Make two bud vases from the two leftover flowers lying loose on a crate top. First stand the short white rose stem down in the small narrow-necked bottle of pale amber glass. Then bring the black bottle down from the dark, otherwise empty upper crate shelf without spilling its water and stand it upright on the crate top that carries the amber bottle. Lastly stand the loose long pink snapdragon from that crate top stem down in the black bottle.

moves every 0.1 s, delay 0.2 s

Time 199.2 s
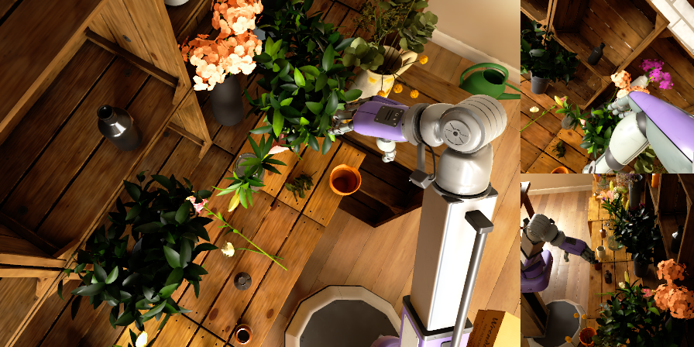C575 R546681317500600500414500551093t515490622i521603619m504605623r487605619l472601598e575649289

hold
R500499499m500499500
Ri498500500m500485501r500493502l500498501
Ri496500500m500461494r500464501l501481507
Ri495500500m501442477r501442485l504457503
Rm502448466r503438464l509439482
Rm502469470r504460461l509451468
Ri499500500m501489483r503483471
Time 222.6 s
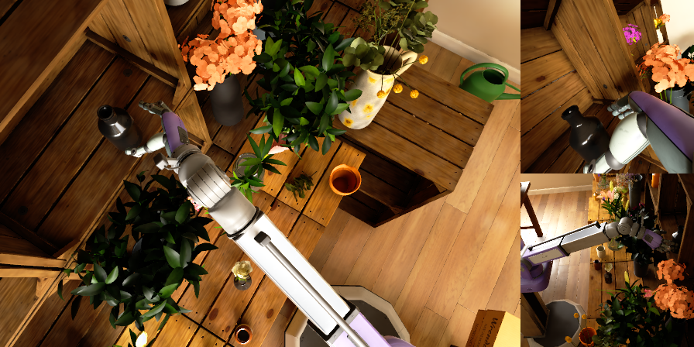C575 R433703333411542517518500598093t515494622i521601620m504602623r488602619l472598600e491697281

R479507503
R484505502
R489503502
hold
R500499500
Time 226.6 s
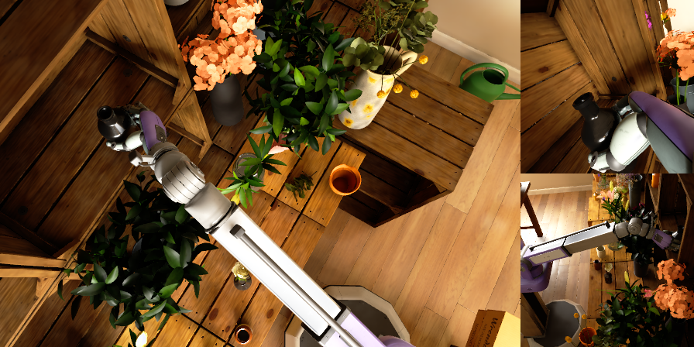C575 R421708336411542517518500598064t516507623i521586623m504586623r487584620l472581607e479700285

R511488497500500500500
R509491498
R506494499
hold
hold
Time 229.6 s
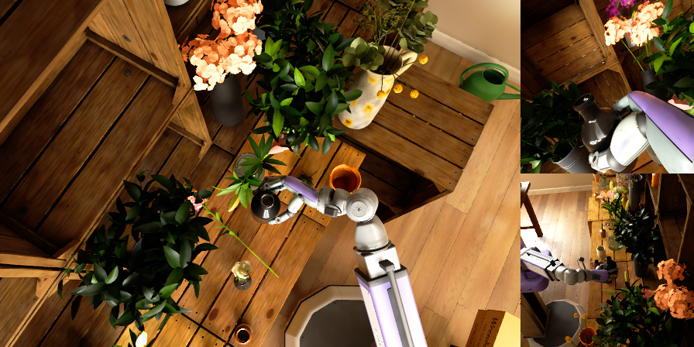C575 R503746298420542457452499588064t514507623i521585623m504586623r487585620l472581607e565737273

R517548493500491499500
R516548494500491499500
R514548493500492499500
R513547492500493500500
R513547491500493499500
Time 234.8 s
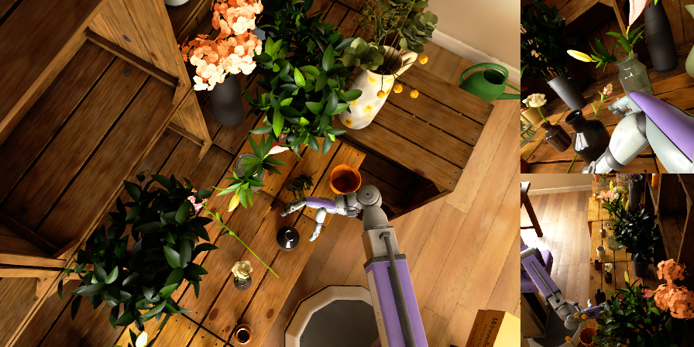C575 R528811296441543431424500565093t515490622i521603619m504605623r487605619l472601599e583789289

R504495505
R501499501
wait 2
Rm500499500
Ri498500500m500488501r500494502l500499501
Ri496500500m500458493r500471502l501484506
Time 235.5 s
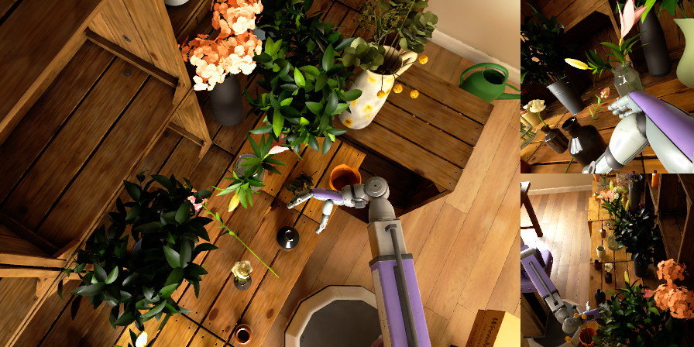C575 R533807301441543431424500565093t515490622i521603619m504605623r487605619l472601599e587785294

Ri495500500m501445481r502441486l504457503
Rm502449469r504437465l508439483
Rm503472474r504457459l509450470
Rr502484475l506474473
Rm500495492r501496487l503492486
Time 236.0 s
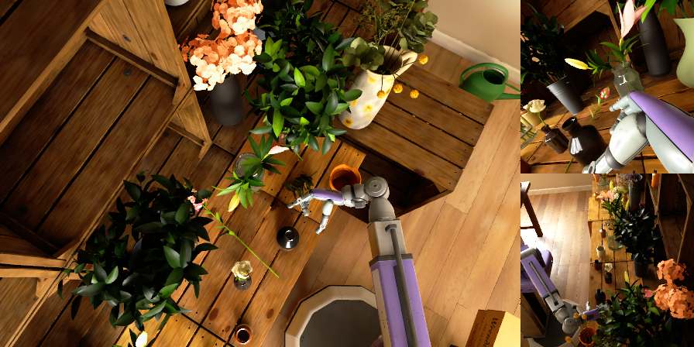C575 R533807301441543431424500565069t515490622i516603619m505545601r489541600l477548596e587785294

Rm500497494r500499495l502498496
R499498499499501498500t500504500i500497501r500498495l502499494
R498494499499504496500t500507500i500494502r500499497
R495491498498507492500t500510500i499491503
R492488497498509489500t500511500i499490503l501500499
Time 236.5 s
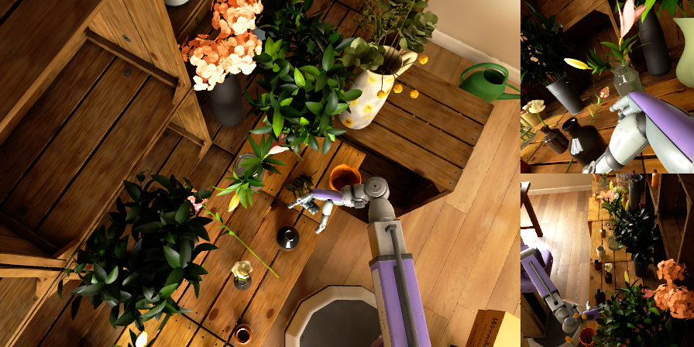C575 R533806301441543431424501565064t515490622i516603619m506537588r491532580l481533574e586785294

R489487497497510487500t500510497i499490497
R486486497497511486500t500511489i500489491
R485487496497512486500t500510487i501489485
R484488495497512485500t501509488i502490486
R484489495497512486500t501509493i502490492
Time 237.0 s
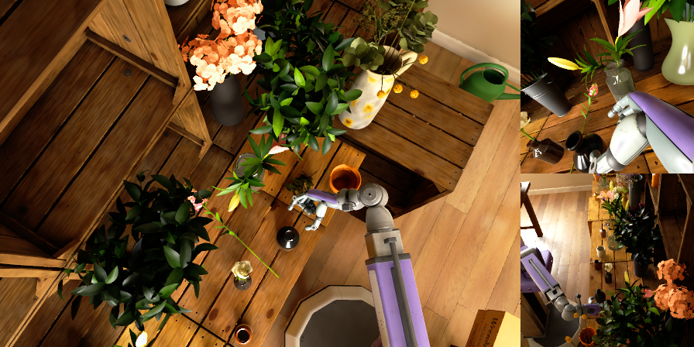C575 R528801300440553440440520577037t515509616i515585616m506537587r491531578l482533571e581773286

R483489495497513486500t501509495i501490497
R483491494497513486500t501510496i501490499
R483493494497512486500t501511497i501490499
R482494493497512486500t501511499i501495500
R481495492498513486500i501495500
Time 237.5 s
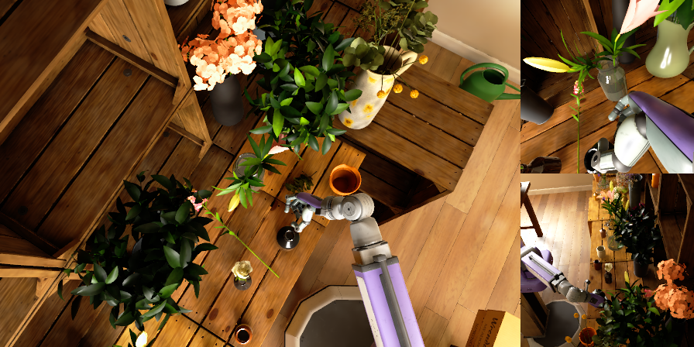C575 R519796298443565450466537586015t517523605i517570605m506536587r491531578l482533571e568759276

R481495491498513486500t500498500i500497499m500500499r500500499
R481496489498513486500t501504497i502489495m501499496r500499496l501499497
R482496487498512487500t500497500i500499500m501500500r500500499l501500500
R483496486498512487500t500502501i500501501m500500501
R483498485497513486500t500501501i499504502r500500502
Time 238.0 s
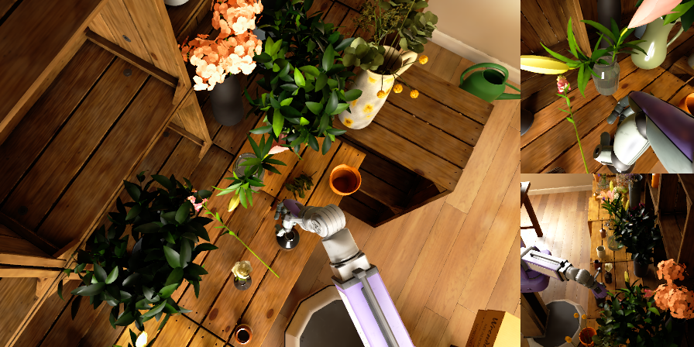C575 R510794293451577459497545589001t518531603i519560603m506536585r491531577l482532569e552750267

R481502485497513486500t500502500r500500501l500500501
R477510485498513487500
R472521487498512488500
R468533489498511490500
R468541492497510493500
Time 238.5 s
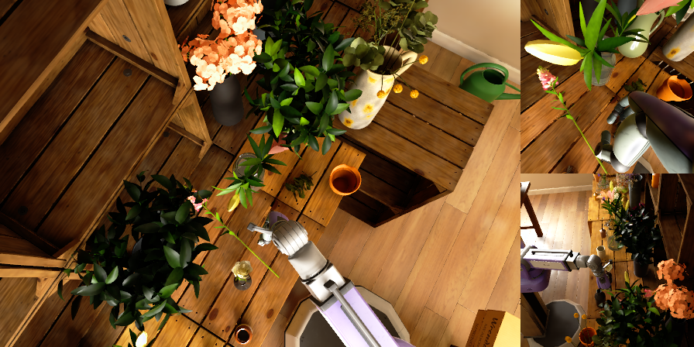C575 R500797286462586467529546584002t518533604i518563605m506536587r491531578l481532570e532747260

R473544495496511497500
R479543499495512499500
R485537502495512501500
R491526503496511502500
R497514503497508501500
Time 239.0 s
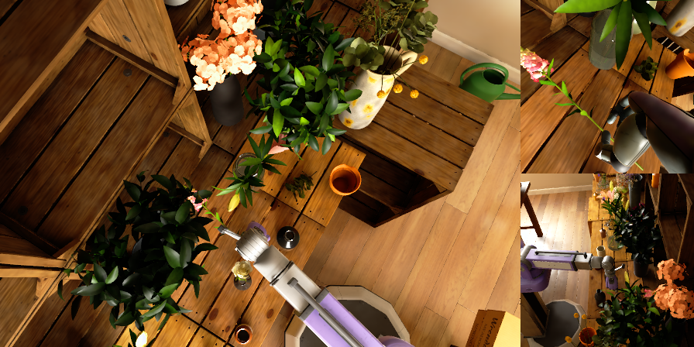C575 R485818283463587468549548573002t518533604i518563605m506536587r491531578l481532570e513762259

R500505502
hold
hold
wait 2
R501504501
R502510501500500501500
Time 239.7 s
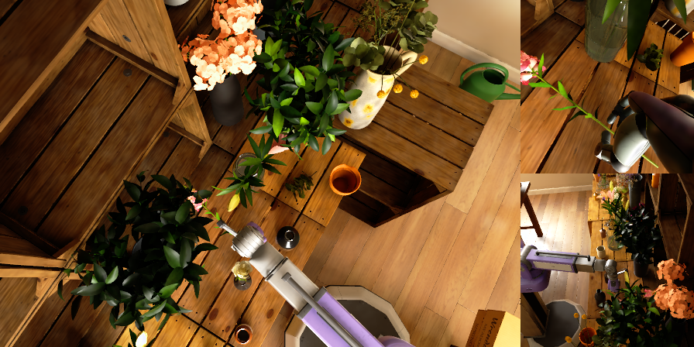C575 R483824284459586469555551566002t518533604i518563605m506536587r491531578l481532570e510768262

R502515501
R502517501
R501516501
R500513500
R500510499
